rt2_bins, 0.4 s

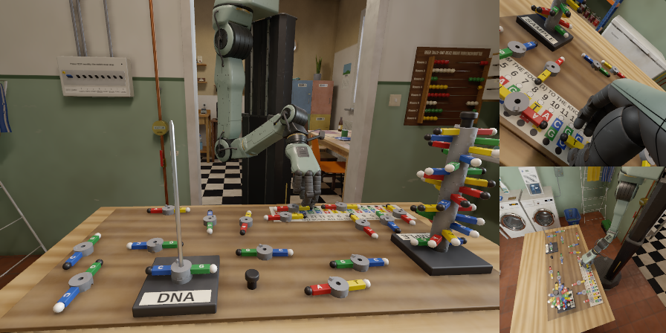R 119 381 50, -2 -3 -100, 61 79 -4, 30, tips 20 32 149, 31 81 150, 8 80 150, -13 48 80. Base. Camera 742 772 342, -68 -69 -26, -72 70 1

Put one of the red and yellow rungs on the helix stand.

0 128 128 110 130 128 126 225 128 133 128 128 123 128 128 122 128 128 128 128 128 128 128
